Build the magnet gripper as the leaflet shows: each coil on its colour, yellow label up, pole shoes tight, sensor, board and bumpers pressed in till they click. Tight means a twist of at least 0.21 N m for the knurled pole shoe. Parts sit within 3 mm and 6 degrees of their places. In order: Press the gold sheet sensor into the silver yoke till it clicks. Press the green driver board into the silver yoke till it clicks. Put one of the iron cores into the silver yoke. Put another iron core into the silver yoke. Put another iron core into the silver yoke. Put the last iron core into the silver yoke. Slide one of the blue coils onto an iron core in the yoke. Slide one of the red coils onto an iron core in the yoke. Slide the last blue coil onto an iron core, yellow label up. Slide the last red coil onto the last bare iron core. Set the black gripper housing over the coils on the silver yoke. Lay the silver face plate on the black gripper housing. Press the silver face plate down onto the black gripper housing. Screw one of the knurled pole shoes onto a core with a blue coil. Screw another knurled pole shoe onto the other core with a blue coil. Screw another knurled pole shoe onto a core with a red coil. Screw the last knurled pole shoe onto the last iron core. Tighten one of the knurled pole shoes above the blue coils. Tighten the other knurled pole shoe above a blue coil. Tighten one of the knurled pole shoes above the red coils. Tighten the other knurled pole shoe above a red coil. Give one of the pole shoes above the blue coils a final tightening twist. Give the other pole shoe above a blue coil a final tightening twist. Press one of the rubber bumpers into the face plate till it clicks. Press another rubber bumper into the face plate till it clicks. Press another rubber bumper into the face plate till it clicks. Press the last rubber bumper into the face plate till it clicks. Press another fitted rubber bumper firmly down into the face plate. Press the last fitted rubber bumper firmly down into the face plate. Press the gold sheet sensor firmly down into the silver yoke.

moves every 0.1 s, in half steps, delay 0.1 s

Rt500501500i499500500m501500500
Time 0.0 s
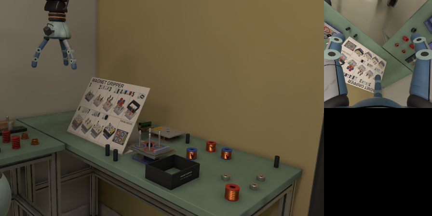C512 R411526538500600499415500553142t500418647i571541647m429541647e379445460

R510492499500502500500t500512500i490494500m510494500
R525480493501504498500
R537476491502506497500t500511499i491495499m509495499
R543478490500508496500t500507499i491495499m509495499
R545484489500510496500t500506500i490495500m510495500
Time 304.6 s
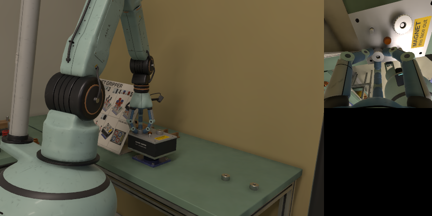C512 R487586545500600500509500400023t500480647i517510646m482509646e470455495

R500500500500498500500t500499500i501500500m499500500
R500500500500496500500t500497500i503501500m498501500
R500500500500486500500t500496499i503502499m497502499
R500498500500448500500
R500496500500410500500
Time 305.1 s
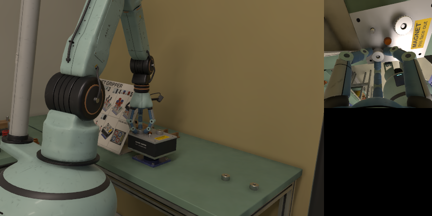C512 R487586545500600500514500401029t500478647i519511646m480510647e470455495

R500496500500394500500t500499500i501501500m499501500
R500498500500390500500i501501501
R500502500498388499500t500499501
R500504500498390499500
R500504500500390500500m500501500
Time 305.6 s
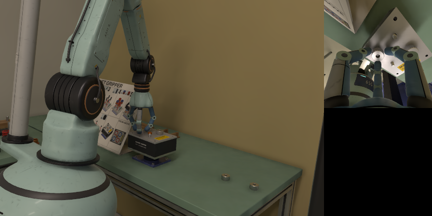C512 R487586545500600499593500464034t500475647i522513646m478512646e470455495

R500502500500398500500
R500500500500438500500
R500500500500478500500
hold
R500500500500500500500
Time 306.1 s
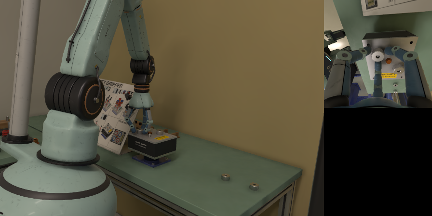C512 R487586545500600500597500523034t500475647i522513647m478513646e470455495

Rt500506499i496497500m504498500
hold
R500500500500502500500t500506500i496497500
Rt500499500i496497500m504498500
R500500500500504500500t500502499i497498499m502498499
R500500500500506500500t500508496i490494495m509494495
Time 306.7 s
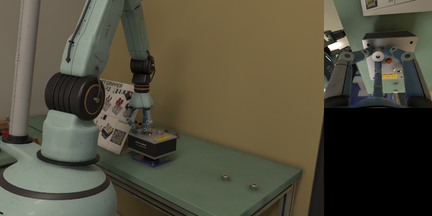C512 R487586545500600500597500523027t500479647i519511647m482511647e470455495

R500500500500510500500t500515493i483491490m516490491
R500500500500526500500t500516493i481490489m518490490
R500500500500542500500i482490490
R500500500500548500500
R500498500500550500500
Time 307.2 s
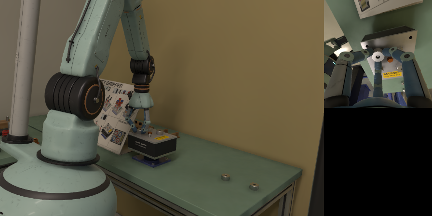C512 R487586545500600499600500502023t500480646i517510646m483510646e470455495

R500498500500550500500
R500500500500548500500
R501500498502550501500
R500500500502550501500
R500500500500550500500
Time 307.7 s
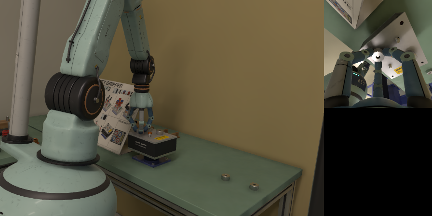C512 R487586545499600500588500452023t500480646i517509646m483510646e470455495

R500500500500548500500
R500500500500548500500
R500498500500550500500
R500498500500550500500
R500500500500548500500
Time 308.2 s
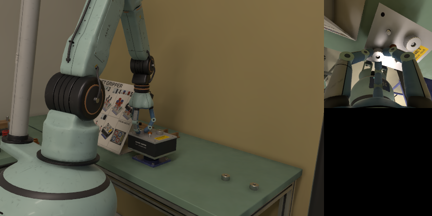C512 R487586545500600500556500417023t500481646i517510646m483510646e470455495

R500500500500548500500
R500500500502546501500
R500500500502528501500
R500500500500510500500
Rm516489490
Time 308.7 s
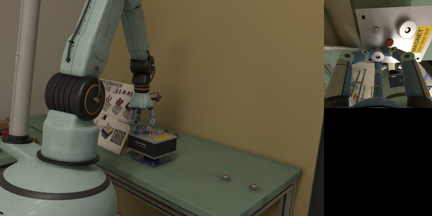C512 R487586545500600501523501403023t500481646i517510646m483510646e470455495

hold
Rt500511495i487492493m513491493
Rt500504498i495497498m505497498
R500498500500498500500t500499500i501501500m499501500
R500498500500496500500t500497500i503502500m497502500
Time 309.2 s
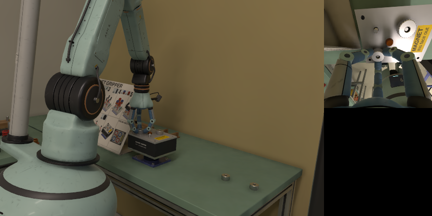C512 R487586545500600500523500403024t500480646i517510646m483510646e470455495

R500500500500486500500t500497500
R500498500500452500500
R500496500498418499500i502501500
R500496500498404499500t500499500m499501500
R500498500500400500500t500499500
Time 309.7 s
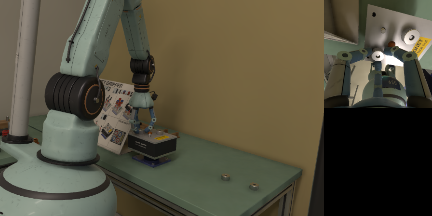C512 R487586545500600500563500422031t500476646i520512646m480512646e470454495

R501502498500400500500m498501501
R501504498499400497500t500499501
R500504500499400497500
R499502502500408500500i501501500
R500500500500442500500
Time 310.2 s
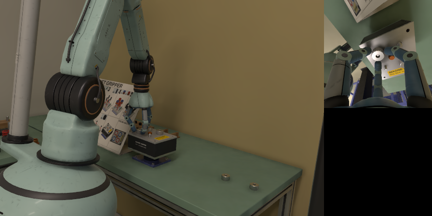C512 R487586545501600500600499496034t500475647i521512646m478513647e470454495

hold
hold
hold
Rt500506499i496498500m504497500
hold
R500500500500502500500t500506500m504497500
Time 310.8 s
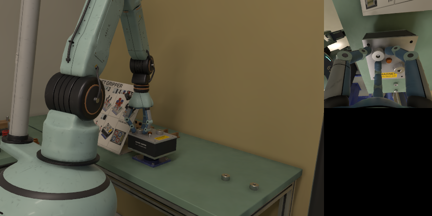C512 R487586545500600500598500522031t500478647i521512646m479512647e470454495

R500500500500504500500t500499500i496498500m505497500
R500500500500506500500t500499500i501500500m505497500
R502500501500510500500t500504498i496497498m504498498
R500500500500526500500t500512496i489494495m511494494
R500500500500542500500t500513495i486492493m513493492
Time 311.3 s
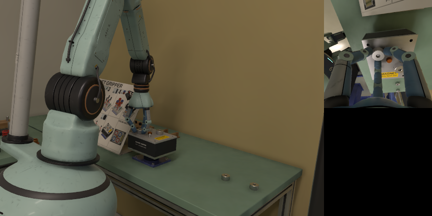C512 R487586545500600500599500514026t500479647i519511646m483509647e470454495

R500500500500548500500
R502500501502550501500t500512495i485491493m514491492
R502500501502550501500t500514493i483491491m516491491
R500500500500550500500t500516493i482490490m518490490
R499500502500548500500
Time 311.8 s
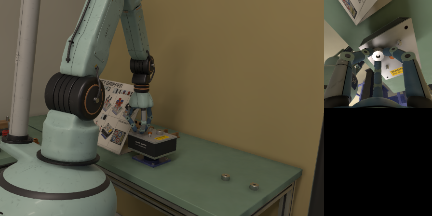C512 R487586545500600500595500468023t500480646i518510646m484509646e470455495

R502500501500548500500
R502500501500550500500
R502500501500550500500
R502500501500550500500
R502500501502550501500
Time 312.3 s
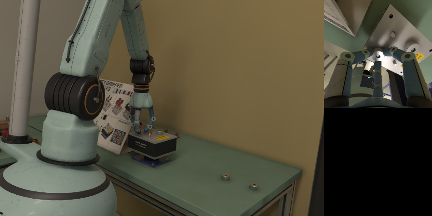C512 R487586545500600499570500429023t500481647i517511646m484509646e470455495

R502500501502550501500
R502498501500550500500
R502498501500548500500
R502500501500544500500
R501500498500528500500
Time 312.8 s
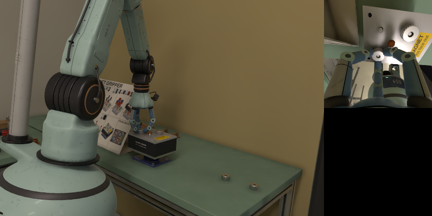C512 R487586545500600500530500405023t500481646i517511646m483509646e470455495

hold
hold
Rt500512495i487492494m514493493
Rt500504498i495497498m505497498
R502500501500494500500t500499500i501501500m499500500
R502500501500486500500t500497500i503502500m497502500
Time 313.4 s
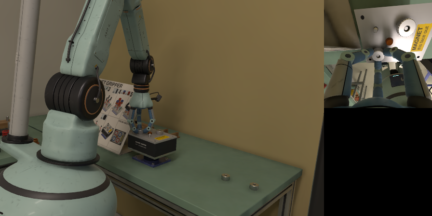C512 R487586545500600500522500403024t500480647i518511646m483509647e470455495

R501498498500452500500t500496500i504502500m497502500
R501496498500416500500
R500496500498400499500i501500500
R500498500498398499500t500499500m498501500
R500502500500400500500t500499500i500499500
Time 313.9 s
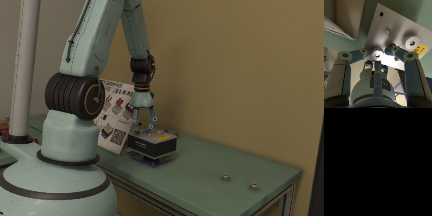C512 R487585545500600499576500435032t500476647i521513646m479511647e470454494

R500506500500400500500i501500500m499501500
R500504500501398498500
R500502500501406498500
R500500500500440500500
hold
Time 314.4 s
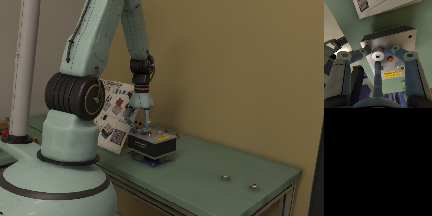C512 R487586545500600500598500519034t500475647i522513646m478512647e470454495

hold
hold
Rt500506500i497498501m505498500
hold
R500500500500502500500i496498500m505497500
R500500500500504500500t500501500i495497500m505497500
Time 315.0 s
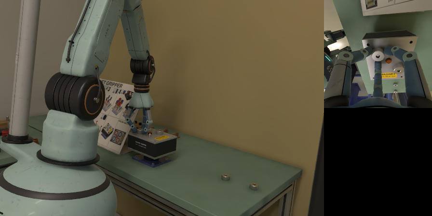C512 R487586545500600500597500522028t500479647i520512647m482511647e470455495

R502500501500506500500i495497500m500499500
R502500501500510500500t500505498i496498498m504497498
R500502500500526500500t500511495i490494494m511493494
R500502500500542500500t500514494i487493492m515492492
R500500500500550500500
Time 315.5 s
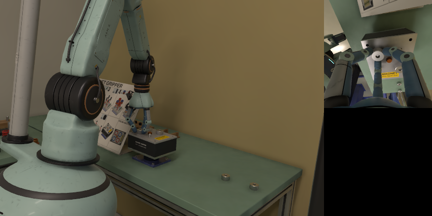C512 R487586545500600500600500507024t500480647i517510646m483510647e470455495

R500500500500550500500
R502500501500548500500t500514494i486492493m515491492
R502498501500548500500t500515493i484491491m517490490
R500498500500550500500t500513494i486492493m515491492
R500500500500550500500t500515493i484490491m517490490
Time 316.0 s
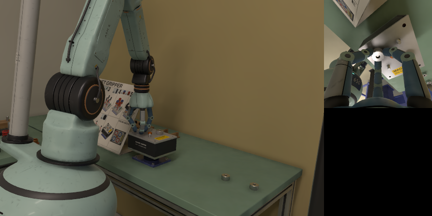C512 R487586545500600500594500465023t500480647i517510646m483510646e470455495

R502500501500550500500t500516492i483489490m519489489
R502500501500550500500
R502500501502550501500
R502500501502548501500t500516493
R502500501500548500500
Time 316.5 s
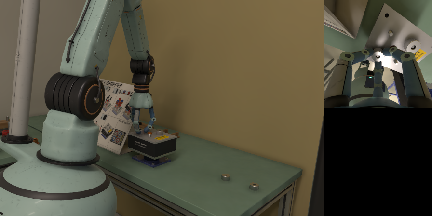C512 R487586545500600500563500422023t500481646i517510646m483510646e470455495

R502500501500548500500
R502498501500550500500
R503498499500546500500
R502500501500528500500
hold
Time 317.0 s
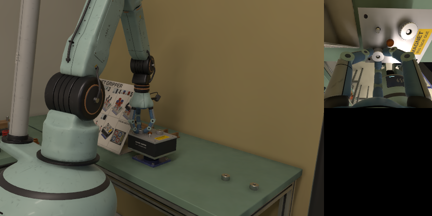C512 R487586545500600500526500404023t500480647i517510646m483510646e470455495

hold
Rt500512495i487492494m514491493
Rt500504498i495497498m505497498
R503500499500494500500t500499500i501500500m499501500
R501500498500486500500t500497500i503501500m498502500
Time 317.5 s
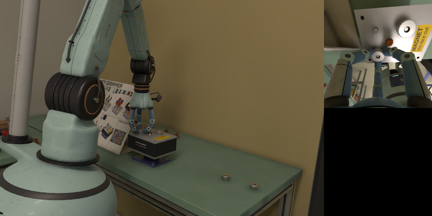C512 R487586545500600500523500403024t500480647i517510646m482510647e470455495

R500498500501452498500t500496500i504502500m497502500
R500496500501416498500
R500496500500402500500
R500498500498400499500t500499500m499501500
R500502500499400497500t500499500m499501500
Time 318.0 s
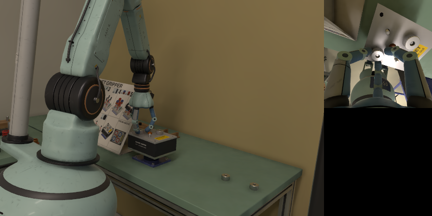C512 R487586545500600500569500428032t500476647i521512646m479512647e470454494

R500504500501400498500i501500500
R500502500500400500500
R500500500500406500500
R500500500500442500500
R500500500500480500500
